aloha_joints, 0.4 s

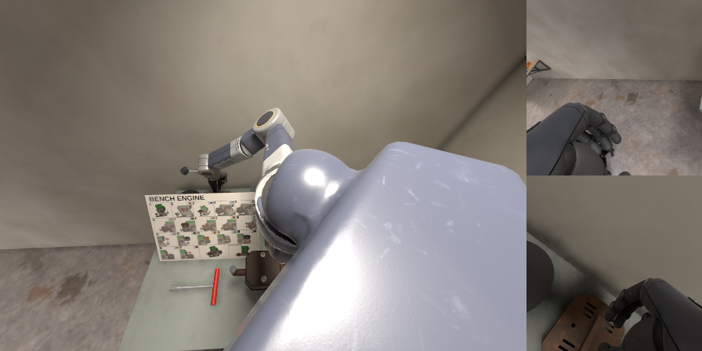R joints 55 82 -126 66 67 -50 90, 519 -439 114, -11 20 -97, 50 -84 -23, 25, tips 15 27 125, 23 67 125, 6 67 126, -10 40 66, -22 39 60. L joints 97 69 -32 110 91 -113 -7, 297 435 482, 0 -1 -100, -99 17 0, 35, tips 15 -22 124, 21 -72 126, 4 -72 125, -13 -73 121, -28 -74 110. Torso joints 672. Base. Head -62 47. Camera 70 -70 793, 32 -60 -73, -89 -46 0
[1.692, 1.203, -0.562, 1.916, 1.585, -1.978, -0.122, 0.37, 0.015, -0.022, 0.124, 0.021, -0.072, 0.126, 0.004, -0.072, 0.125, -0.013, -0.073, 0.121, -0.028, -0.074, 0.110, 0.955, 1.423, -2.191, 1.160, 1.165, -0.873, 1.577, 0.26, 0.015, 0.027, 0.125, 0.023, 0.067, 0.125, 0.006, 0.067, 0.126, -0.010, 0.040, 0.066, -0.022, 0.039, 0.060, 0.672, 0.000, 0.000, 0.000, -1.087, 0.821]

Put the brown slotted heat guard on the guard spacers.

[1.693, 1.199, -0.564, 1.918, 1.583, -1.977, -0.123, 0.37, 0.015, -0.021, 0.125, 0.021, -0.072, 0.126, 0.004, -0.072, 0.125, -0.013, -0.073, 0.121, -0.029, -0.074, 0.109, 0.949, 1.334, -2.155, 1.094, 1.096, -0.871, 1.562, 0.26, 0.015, 0.027, 0.124, 0.023, 0.067, 0.125, 0.006, 0.067, 0.126, -0.010, 0.040, 0.066, -0.021, 0.039, 0.060, 0.673, 0.000, 0.000, 0.000, -1.086, 0.821]
